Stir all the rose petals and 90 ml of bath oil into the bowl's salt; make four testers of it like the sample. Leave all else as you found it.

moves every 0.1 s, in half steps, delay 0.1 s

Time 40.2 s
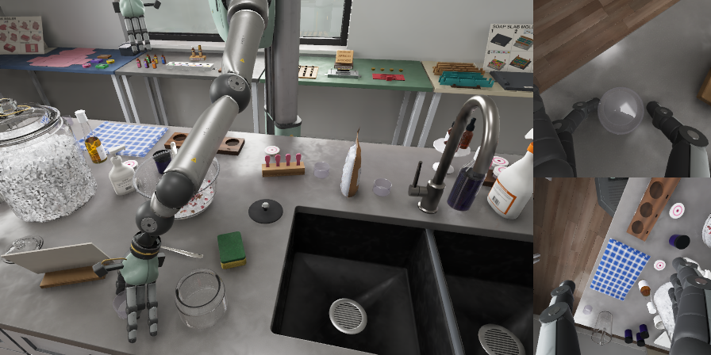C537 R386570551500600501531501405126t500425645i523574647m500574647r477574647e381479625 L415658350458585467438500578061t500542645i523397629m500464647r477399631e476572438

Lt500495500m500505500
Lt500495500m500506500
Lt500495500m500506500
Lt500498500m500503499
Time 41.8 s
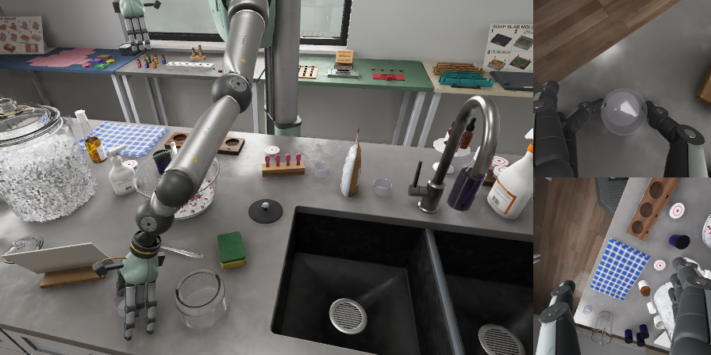C537 R386570551500600501531501405126t500425645i523574647m500574647r477574647e381479625 L415657350458585467438500578048t500537645i523416643m500470646r477414642e477572438

Li500503501r500504502
L503490506
L503476506
L507454504i500502501r500502501
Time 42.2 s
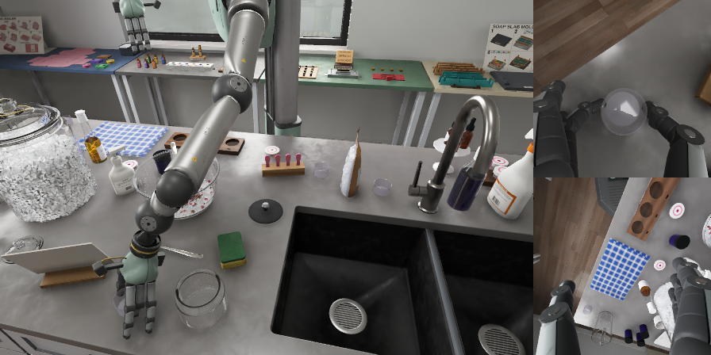C537 R386570551500600501531501405126t500425645i523574647m500574647r477574647e381479625 L415656350458585467438500579048t500537645i523421644m500470646r477418644e479572438

L513430505
L520414505
L531406507
L534402509e557458485
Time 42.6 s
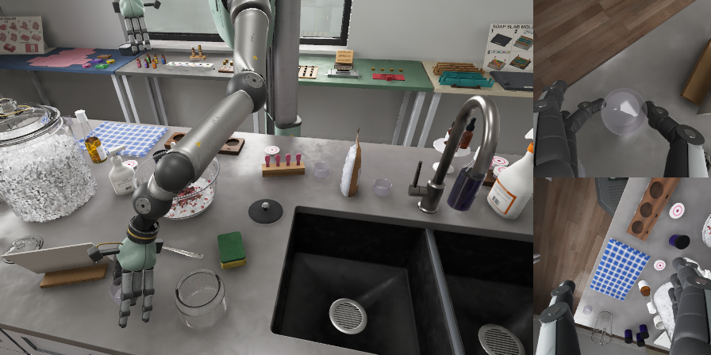C537 R386570551500600501531501405126t500425645i523574647m500574647r477574647e381479625 L418641351458585467438500579048t500537645i523422645m500470646r477420644e492568436

L528402507500500500500
L518408506
L507430504
L503452502
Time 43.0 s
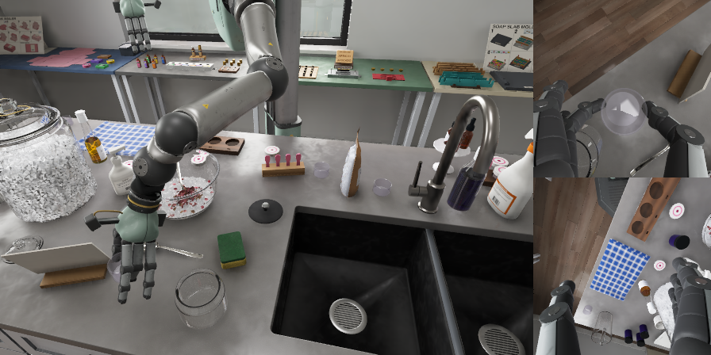C537 R386570551500600501531501405126t500425645i523574647m500574647r477574647e381479625 L422621352458585467438500579048t500536645i523422645m500470646r477420644e499559433

L501478503
L502492504
hold
hold
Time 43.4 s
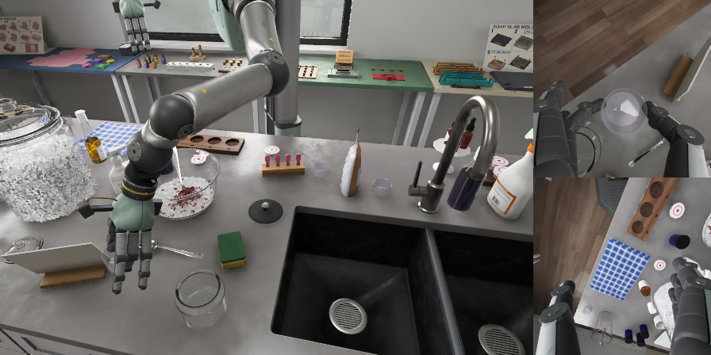C537 R386570551501600501531501405126t500425645i523574647m500574647r477574647e381479625 L422617352458585468438500579048t500536645i523422645m500470646r477420644e499558433

hold
hold
B500496506
B499487518
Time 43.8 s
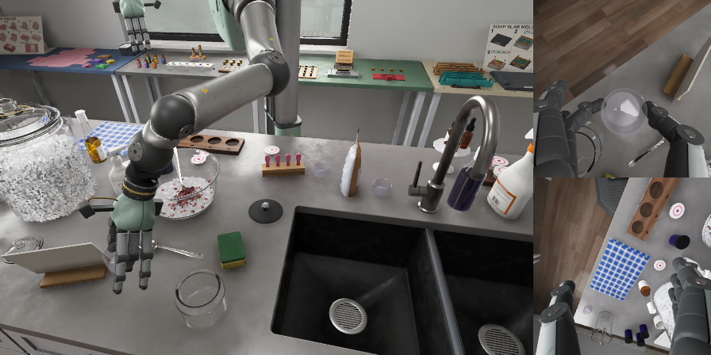C537 R386570551500600501532501405126t500425645i523574647m500574647r477574647e380479625 L423617351458585467438500578048t500536645i523422645m500470646r477420645e500558433

B498476533
L503490511 B498467545
B498460556
B498454564
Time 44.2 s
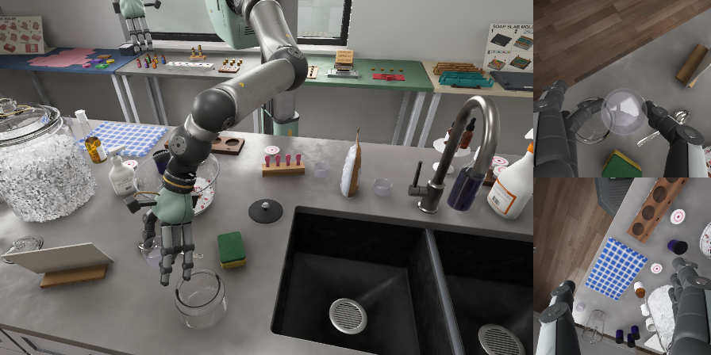C537 R386570551500600501544501410126t500425645i523574647m500574647r477574647e371479624 L449617358463585462428500570048t500536645i523422645m500470646r477420645e515558450

B498450571
B498450572
B498452570
B498455564
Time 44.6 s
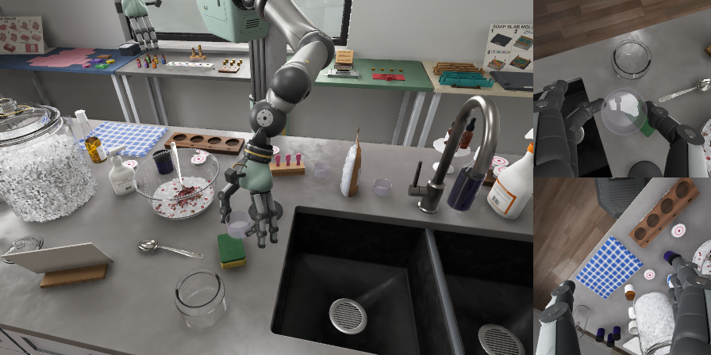C537 R387570552500600501562501422126t500425645i523574647m500574647r477574647e357479619 L491617377472585455415500552048t500536645i523422645m500470646r477420645e535558480

B498460557
B498467548
B499476535
B499486520
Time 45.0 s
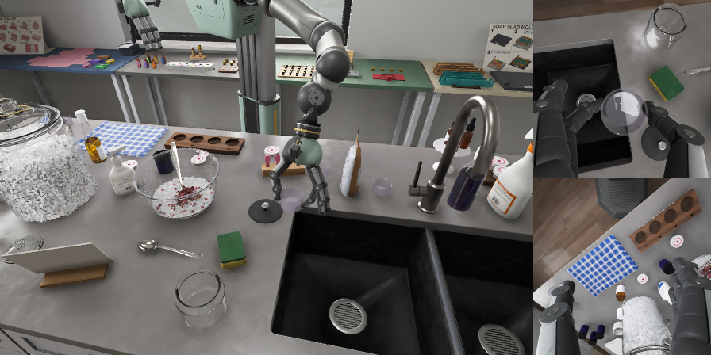C537 R387570552500600501573501432126t500425645i523574647m500574647r477574647e348479613 L516617395479585451408500539048t500536645i523422645m500470646r477420645e544558502

hold
hold
hold
hold
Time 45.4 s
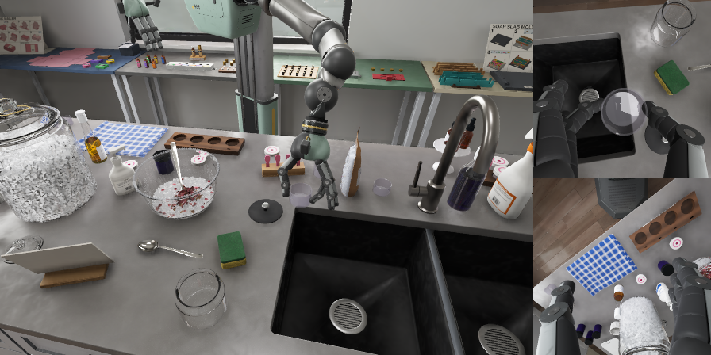C537 R388570551500600501574501433126t500425645i523574647m500574647r477574647e347479613 L518618395479585451408499538048t500536645i523422645m500470646r477420645e544558504

hold
hold
hold
hold
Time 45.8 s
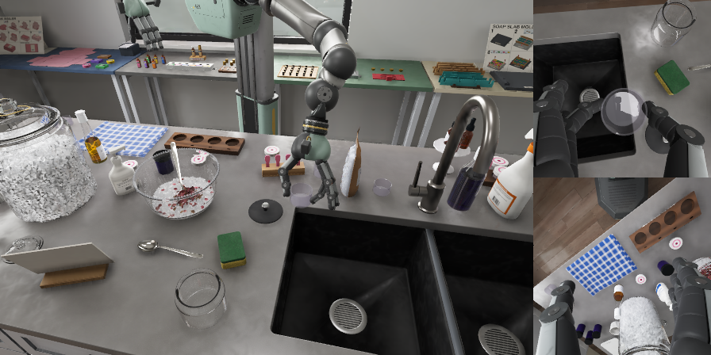C537 R387570552500600501574501433126t500425645i523574647m500574647r477574647e347479613 L518617396480585451408500538048t500536645i523422645m500470646r477420645e545558504

hold
hold
L493500517500502500500
L480504535500504500500
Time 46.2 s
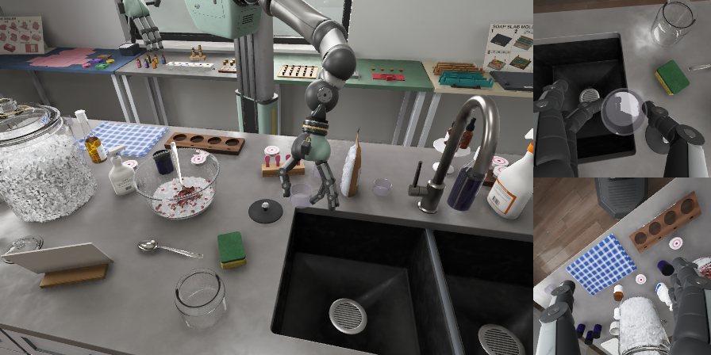C537 R388570551500600501574501433126t500425645i523574647m500574647r477574647e347479613 L517618397479585451408499539048t500536645i523422645m500470646r477420645e545558505

L462512557500508500500e516538532
R499498506 L449520575500512500500e517554542
L446522584500514500500
L442522587500514500500
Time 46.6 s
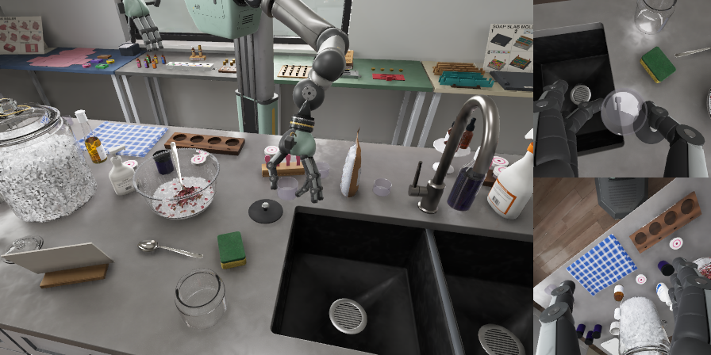C537 R388570552500600501574501433126t500425645i523574647m500574647r477574647e347479613 L507622411476585453411500546048t500536645i523422645m500470646r477420645e550567514

L437524588500514500500
L438524586499514502500
L437526588499514502500
L437526588500514500500
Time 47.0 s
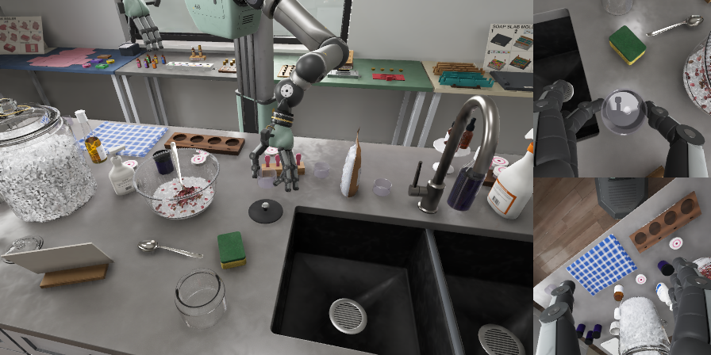C537 R388570552500600501574501433126t500425645i523574647m500574647r477574647e347479613 L492628429471585455416500555048t500536645i523422645m500470646r477420645e552577524

L434524589500514500500
L436524585500514500500e501522531
L436524585502516501500
L437526588502516501500
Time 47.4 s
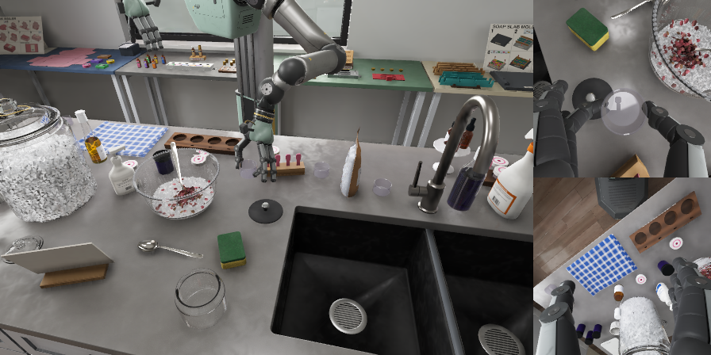C537 R388570552500600501574501433126t500425645i523574647m500574647r477574647e347479613 L478634448466585459423500564048t500536645i523422645m500470646r477420645e553583532

L438526586500514500500
L436524585499514502500
L435524587499514502500
L435524587502516501500
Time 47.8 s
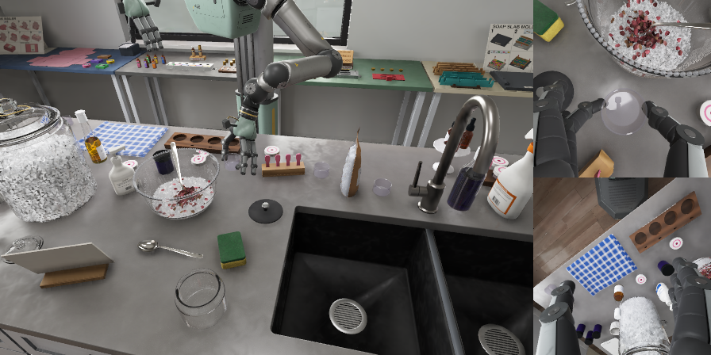C537 R388570552500600501574501433126t500425645i523574647m500574647r477574647e347479613 L464641467462585463430500572048t500536645i523422645m500470646r477420645e551589539

L437522584502516501500e485524517
L444520576499512502500e485522517
L457516558500510500500e486520515
L473510538500506500500e488514509
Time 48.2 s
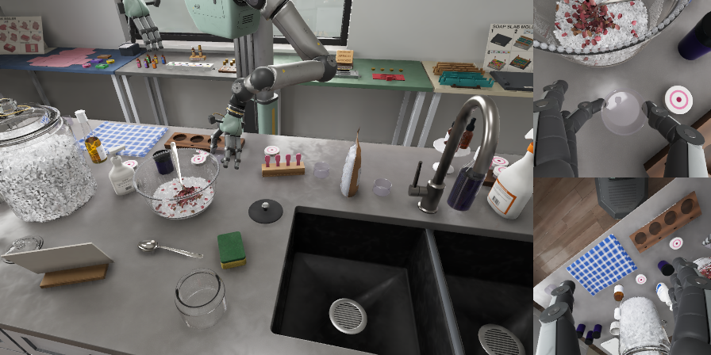C537 R388570552500600501574501433126t500425645i523574647m500574647r477574647e347479613 L452646483459585467437500578048t500536645i523422645m500470646r477420645e548594543

L487504518
L498500508
hold
hold
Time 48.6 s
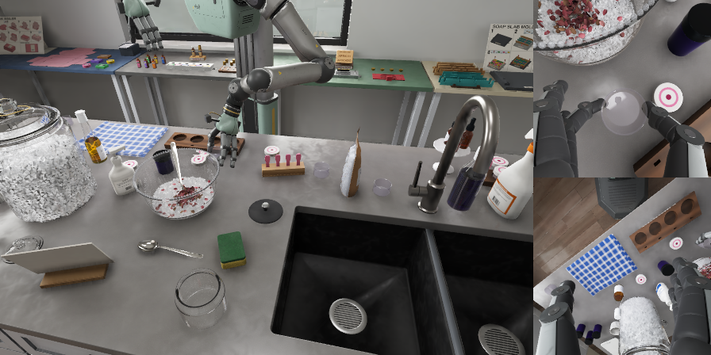C537 R388570552500600501574501433126t500425645i523574647m500574647r477574647e347479613 L450646485458585467438500579048t500536645i523422645m500470646r477420645e547595544

hold
hold
L502500501
hold
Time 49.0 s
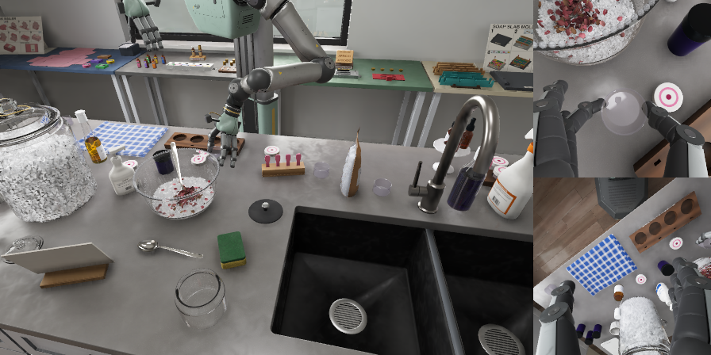C537 R388570552500600501574501433126t500425645i523574647m500574647r477574647e347479613 L450647485458585467438500579048t500536645i523422645m500470646r477420645e547595544

hold
hold
hold
hold
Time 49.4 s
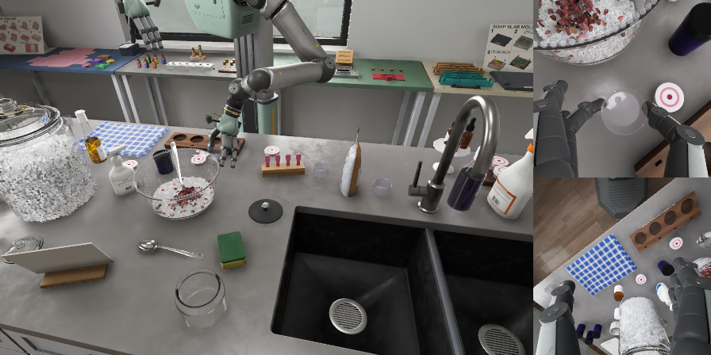C537 R388570552500600501574501433126t500425645i523574647m500574647r477574647e347479613 L450647484458585467438500579048t500536645i523422645m500470646r477420645e547595544

L499500502
L499508502
L501518503
L500534504
L499544506500502500500
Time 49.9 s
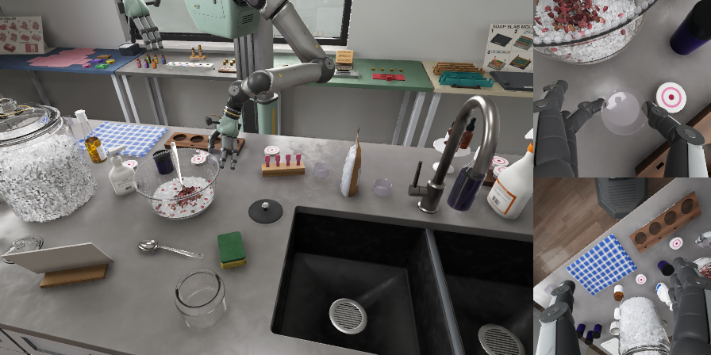C537 R388570552500600501574501433126t500425645i523574647m500574647r477574647e347479613 L450650484458585467438500579048t500536645i523422645m500470646r477420645e547597547

L500542504
L500532504
L501518503
L501510503
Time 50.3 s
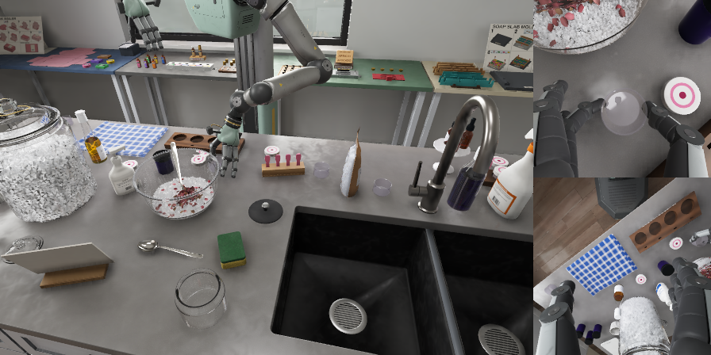C537 R388570552500600501574501433126t500425645i523574647m500574647r477574647e347479613 L450659485458585468439500579048t500536645i523422645m500470646r477420645e546598550

hold
hold
hold
hold
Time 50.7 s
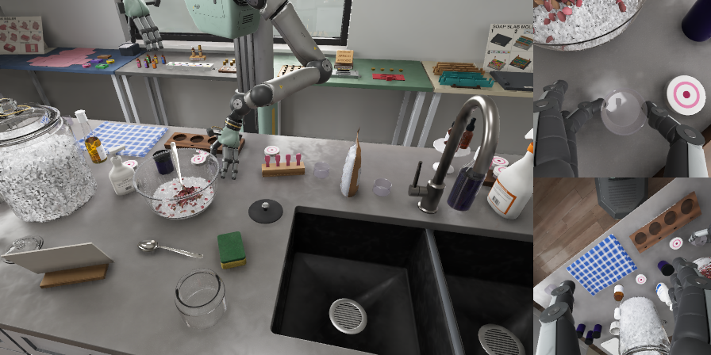C537 R388570552500600501574501433126t500425645i523574647m500574647r477574647e347479613 L450659484458585467439500579048t500536645i523422645m500470646r477420644e546599550

hold
hold
hold
hold
hold
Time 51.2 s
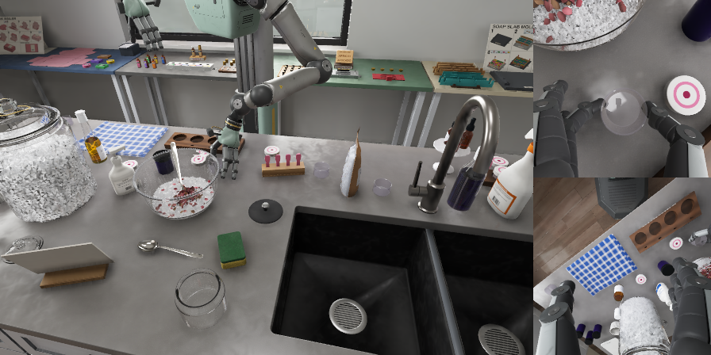C537 R388570552500600501574501433126t500425645i523574647m500574647r477574647e347479613 L450659484458585467439500579048t500536645i523422645m500470646r477420644e546599550

Lt500493499m500511498
Lt500498500m500504500
Lt500501500m500499500
hold
Lt500501500m500499500
L498496503t500501500
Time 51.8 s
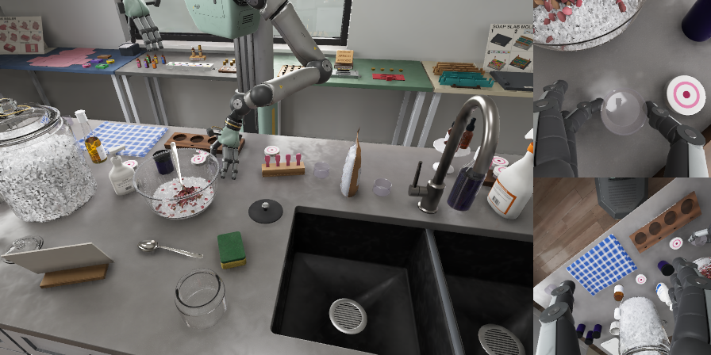C537 R388570552500600501574501433126t500425645i523574647m500574647r477574647e347479613 L450659484458585467439500579052t500538645i523422645m500468647r477420644e546599550

L499482502t500503500m500497500
L502464501t500507500i500492496m500491500r500495497
L510442499496494500500t500510500i500486492m500488500r500487492
L523428493493488500500t500511500i500481488m500487500r500483489
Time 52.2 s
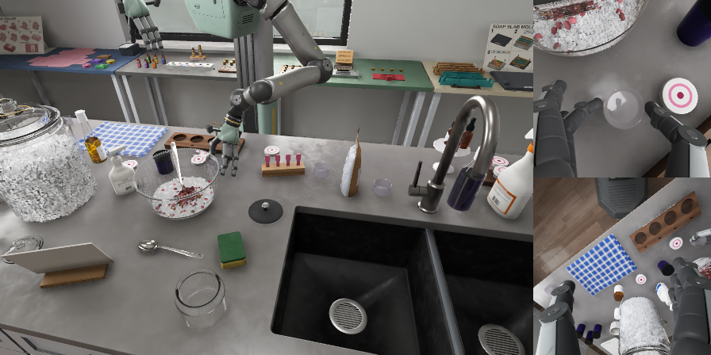C537 R388570551500600501574501433126t500425645i523574647m500574647r477574647e347479613 L451652484459584466437501578064t500543645i523416642m500461647r477415642e547597549

L548430486486476501500t500511500i500485489m500489499
L569438478479464500500t500507500i500489492r500490492
L581442473475456499500t500503500i500493495m500496500r500493495e533486577
L582444471474456501500i500496497e525490591
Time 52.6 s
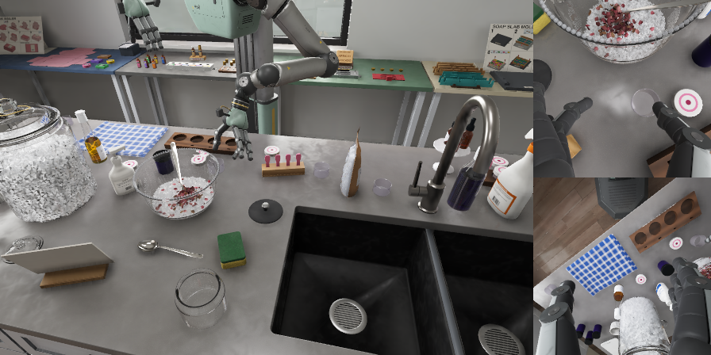C537 R388570552500600501574501433126t500425645i523574647m500574647r477574647e347479613 L464638479469578446420510560084t500552645i523399631m500451646r477400631e554593559

L571454474477462500500t500499500e502506596
L561460478479466500500e481516588
L553464480482468499500i500499499r500499499e469524572
L553464477484470500500e460530553
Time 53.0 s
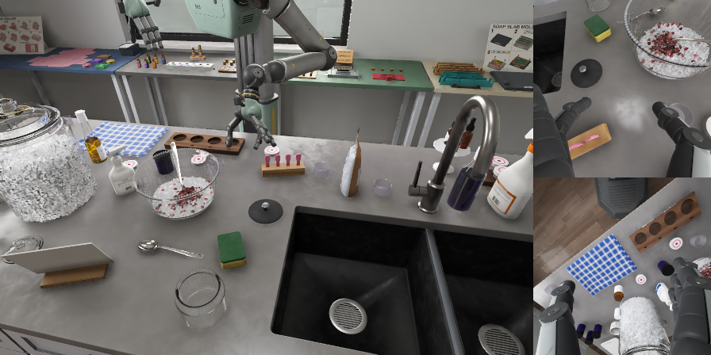C537 R388570552500600501574501433126t500425645i523574647m500574647r477574647e347479613 L478629473486568428408517535084t500551645i523398630m500450647r477398630e552596578

L554464478484470500500e446538540
L554466478481470501500e428548532
L564462475479466500500e412556520
L576454468475460499500e403558499
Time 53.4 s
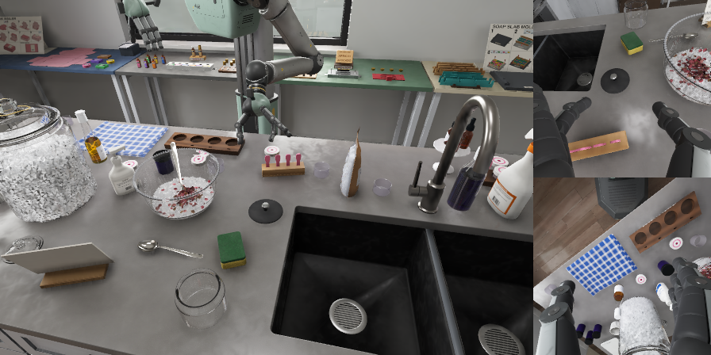C537 R388570552500600501574501433126t500425645i523574647m500574647r477574647e347479613 L492620468503558419402519510084t500551645i523399630m500450647r477398629e538605585

L583450465473454498500e402554482
L586450464473452498500
L587448463473450498500
L587448463472450500500e402536454
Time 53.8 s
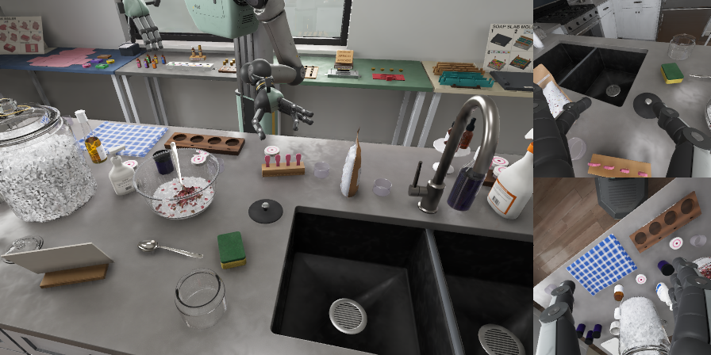C537 R387570552500600501574501433126t500425645i523574647m500574647r477574647e347479613 L511608460533542415406518472084t500551645i523399630m500450647r477397629e520614579

L584448463472452500500e383530455
L584446463473452498500e389522440
L581446464473452498500e403510425
L579448463473454498500e420500414
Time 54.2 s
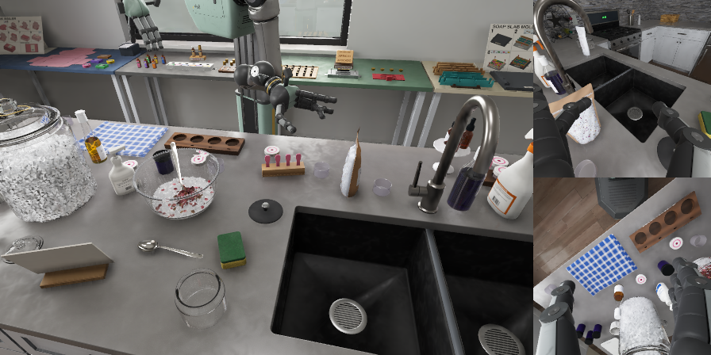C537 R387570552500600501574501433126t500425645i523574647m500574647r477574647e347479613 L530597452561526425422508439084t500551645i523399630m500450647r477397629e498619567

L565458468479464500500e438494424
L545468478485476498500e449492445
L524482491491486499500e463494469
hold
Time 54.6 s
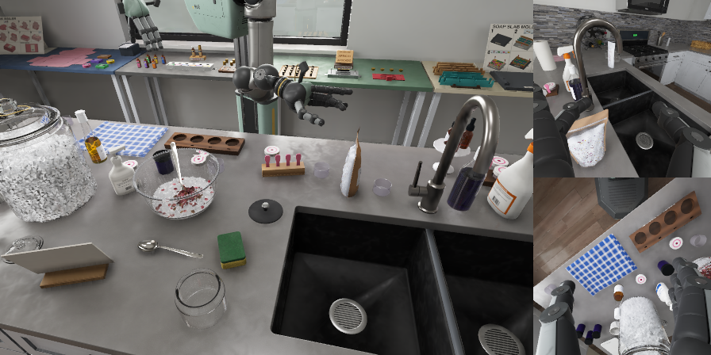C537 R388570551500600501574501433126t500425645i523574647m500574647r477574647e347479613 L541590447575518437435501424084t500551645i523399630m500450647r477397629e488618556

L500494504
hold
hold
Lt500502501i500501500m500498500r500502502
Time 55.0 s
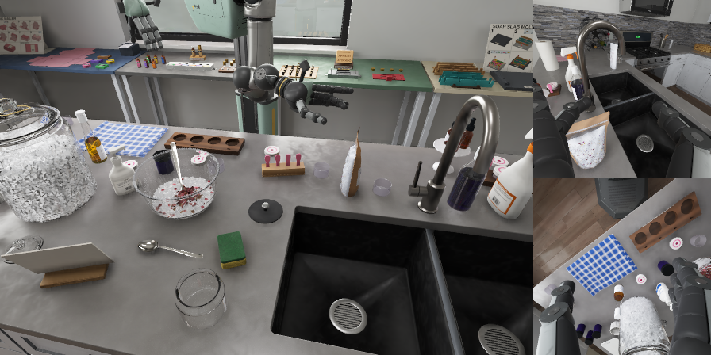C537 R388570552500600501574501433126t500425645i523574647m500574647r477574647e347479613 L541590447575518437436500423084t500551645i523399630m500450647r477397629e487618555

Lt500508502i500507506m500492501r500509507
Lt500517501i500513509m500488501r500519513
Lt500520500i500518511m500481500r500524515
Li500515509m500487500r500520511
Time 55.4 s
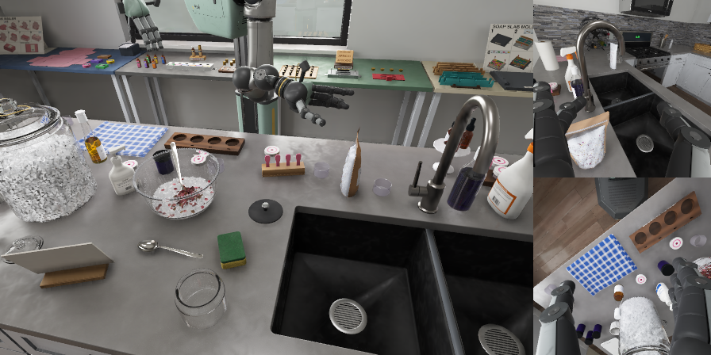C537 R388570552500600501574501433126t500425645i523574647m500574647r477574647e347479613 L541590447575518437436500423110t500565646i523412640m500438648r477414641e487618555

Lt500507500i500514507m500489499
Lt500505499i500509504
Lm500497499
Lt500502499
